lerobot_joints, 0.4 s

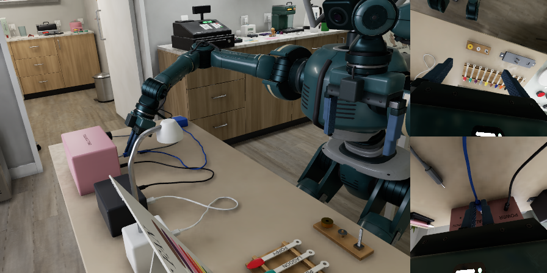R joints 111 61 -118 95 -101 55 -138, 577 -362 48, 50 -3 -86, 5 100 0, 13. L joints 148 56 -117 116 -53 98 -125, 340 241 232, 0 0 -100, 0 100 0, 110. Torso joints 257. Base. Camera 859 565 484, -48 -79 -39, -84 54 -6
{"right_j1.pos": 110.6, "right_j2.pos": 60.8, "right_j3.pos": -118.5, "right_j4.pos": 95.0, "right_j5.pos": -100.8, "right_j6.pos": 54.9, "right_j7.pos": -138.1, "right_grip.pos": 12, "left_j1.pos": 147.6, "left_j2.pos": 55.7, "left_j3.pos": -116.6, "left_j4.pos": 116.1, "left_j5.pos": -53.0, "left_j6.pos": 97.7, "left_j7.pos": -124.5, "left_grip.pos": 100, "t1.pos": 257.1, "forward.pos": 0.0, "left.pos": 0.0, "turn_left.pos": 0.0}

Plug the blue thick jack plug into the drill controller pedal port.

{"right_j1.pos": 109.2, "right_j2.pos": 58.1, "right_j3.pos": -117.7, "right_j4.pos": 90.4, "right_j5.pos": -99.2, "right_j6.pos": 54.3, "right_j7.pos": -139.6, "right_grip.pos": 0, "left_j1.pos": 147.6, "left_j2.pos": 55.7, "left_j3.pos": -116.6, "left_j4.pos": 116.1, "left_j5.pos": -53.0, "left_j6.pos": 97.7, "left_j7.pos": -124.5, "left_grip.pos": 100, "t1.pos": 257.1, "forward.pos": 0.0, "left.pos": 0.0, "turn_left.pos": 0.0}
